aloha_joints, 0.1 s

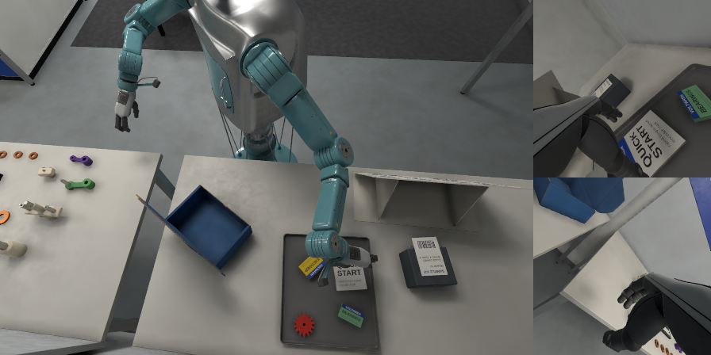R joints 58 38 -68 119 31 -73 29, 474 -101 957, 20 -16 -97, 76 65 5, 52, tips 15 13 124, 22 80 125, 4 80 126. L joints -23 42 56 85 8 -107 96, 74 734 897, -2 1 -100, 85 -53 -2, 96, tips 15 12 123, 21 -105 125, 4 -106 126. Torso joints 352. Base. Camera 332 747 1791, -19 -40 -90, -86 51 -5
[-0.397, 0.734, 0.982, 1.488, 0.147, -1.874, 1.672, 1.00, 0.015, 0.012, 0.123, 0.021, -0.105, 0.125, 0.004, -0.106, 0.126, 1.005, 0.667, -1.187, 2.083, 0.546, -1.276, 0.510, 0.55, 0.015, 0.013, 0.124, 0.022, 0.080, 0.125, 0.004, 0.080, 0.126, 0.352, 0.000, 0.000, 0.000]

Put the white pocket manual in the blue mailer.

[-0.379, 0.754, 0.990, 1.422, 0.133, -1.875, 1.692, 1.00, 0.015, 0.012, 0.123, 0.021, -0.106, 0.124, 0.004, -0.106, 0.126, 1.005, 0.669, -1.187, 2.084, 0.546, -1.276, 0.510, 0.54, 0.015, 0.014, 0.124, 0.022, 0.081, 0.125, 0.004, 0.080, 0.125, 0.352, 0.000, 0.000, 0.001]
